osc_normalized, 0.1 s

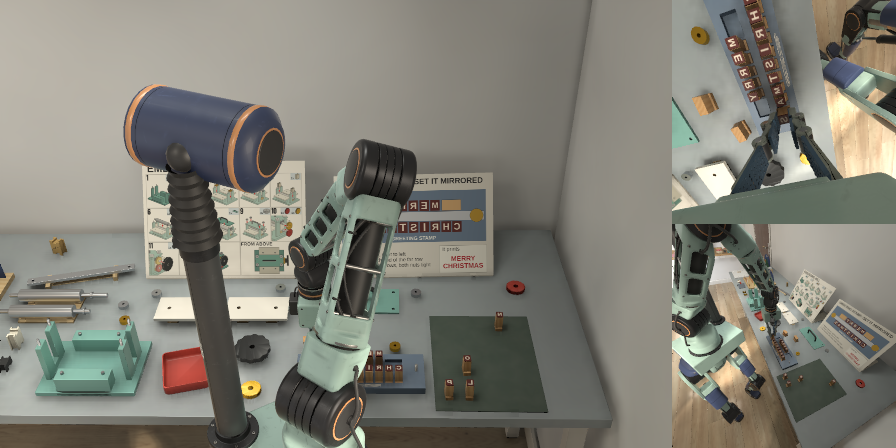R 174 316 884, 0 0 -100, -52 -85 1, 17. Base. Camera -286 -713 2015, 37 73 -58, 88 -47 -4

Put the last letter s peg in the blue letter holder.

[0.001, 0.004, -0.020, 0.000, 0.000, 0.000, 0.87, 0.000, 0.000, 0.000]
